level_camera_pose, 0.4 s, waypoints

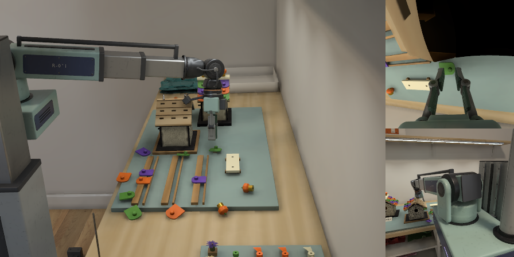R 35 661 1631, -4 98 -21, 20 22 96, 24. Base. Camera 730, -2 36 93, 100 5 0
R509665658496598479520522596024 B500500500

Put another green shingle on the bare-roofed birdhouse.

R511672656496598479520522596024
